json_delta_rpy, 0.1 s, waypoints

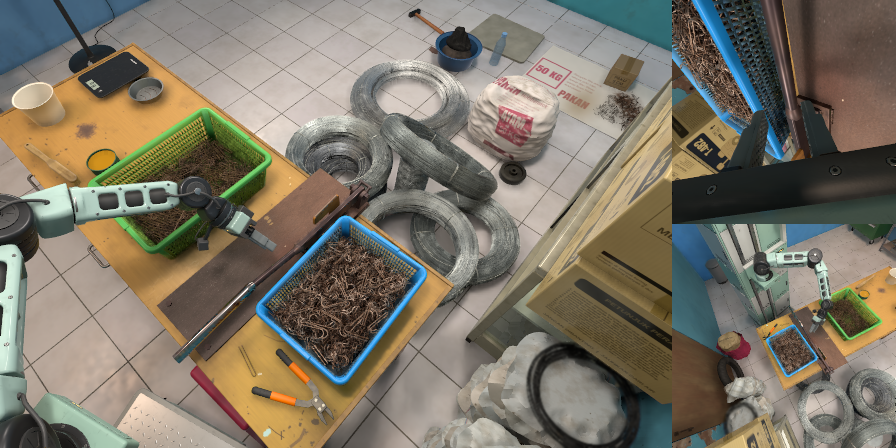R 774 -142 108, 9 -71 -70, 20 70 -68, 36. Camera 432 -508 996, 46 23 -86, 43 -90 -1

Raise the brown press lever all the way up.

{"arm": {"position": {"x": 4.4, "y": -30.4, "z": -36.0}, "rotation": {"roll": 1.0, "pitch": -0.5, "yaw": -1.7}}}
